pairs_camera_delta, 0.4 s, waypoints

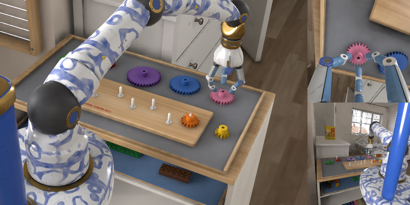R 216 -51 1584, -5 79 61, -80 -40 45, 39, tips 0 -28 146, 24 14 146, -24 14 147. Base. Camera 963, 5 -79 -61

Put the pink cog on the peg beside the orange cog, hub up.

position x=+0 y=+10 z=+9 thumb thumb_x=+0 thumb_y=+0 thumb_z=+0 index index_x=+0 index_y=+0 index_z=+0 middle middle_x=+0 middle_y=+0 middle_z=+0
